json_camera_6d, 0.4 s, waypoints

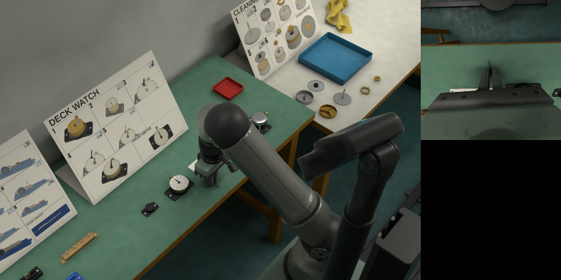R 5 128 1691, 0 66 75, -63 58 -52, 6. Camera 2218, 0 -67 -74
{"arm": {"position": [0.005, 0.128, 1.691], "rotation": [0.780, 0.466, -0.417, -0.625, 0.584, -0.518], "gripper": 0.006}}

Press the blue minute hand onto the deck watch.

{"arm": {"position": [0.005, 0.125, 1.687], "rotation": [0.781, 0.465, -0.416, -0.624, 0.584, -0.518], "gripper": 0.008}}
